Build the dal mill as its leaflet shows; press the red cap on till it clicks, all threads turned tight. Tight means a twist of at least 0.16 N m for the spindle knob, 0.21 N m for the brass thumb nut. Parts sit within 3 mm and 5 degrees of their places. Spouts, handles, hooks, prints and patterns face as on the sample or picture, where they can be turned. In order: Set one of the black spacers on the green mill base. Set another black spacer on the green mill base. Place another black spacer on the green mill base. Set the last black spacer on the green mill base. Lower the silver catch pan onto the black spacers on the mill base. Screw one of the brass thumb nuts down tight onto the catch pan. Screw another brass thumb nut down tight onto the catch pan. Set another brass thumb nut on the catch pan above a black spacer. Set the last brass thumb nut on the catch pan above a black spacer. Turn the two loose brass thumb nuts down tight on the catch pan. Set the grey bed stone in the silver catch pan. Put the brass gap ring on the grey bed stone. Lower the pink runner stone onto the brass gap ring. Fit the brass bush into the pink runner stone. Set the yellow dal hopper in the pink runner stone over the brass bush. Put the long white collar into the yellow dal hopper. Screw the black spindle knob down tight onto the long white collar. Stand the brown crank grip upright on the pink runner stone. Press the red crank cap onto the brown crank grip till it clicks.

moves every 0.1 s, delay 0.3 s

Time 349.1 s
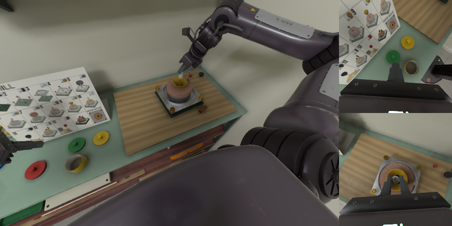C554 R516589382462587532564500577021e601534314 L378607292527587542584500445000e378544189 E473554

R501505499
R501503499
R501502499
R501502499
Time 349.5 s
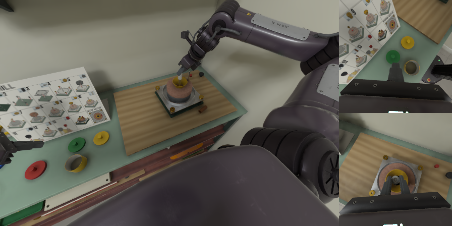C554 R516592382462587532564500577021e601535315 L378607292527587542584500445000e378544190 E473554

hold
hold
hold
R500503499
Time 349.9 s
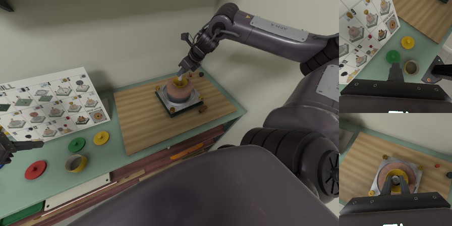C554 R516594382462587532564500577021e602536315 L378607292527587542584500445000e378544190 E473554

R500508499
R501515499
R501519499e500502501
R501517499e500501501
R501512499e498501502
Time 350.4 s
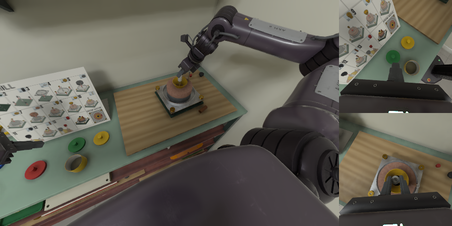C554 R516596382462587532564500577021e602536315 L378607292527587542584500445000e378544190 E473554

R501508499
R501505499501500500514
hold
hold
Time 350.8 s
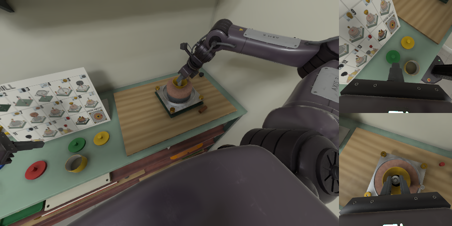C554 R516603382462587532564500577021e602537315 L378608292527587542584500445000e378544190 E473554

hold
R500499499
hold
hold
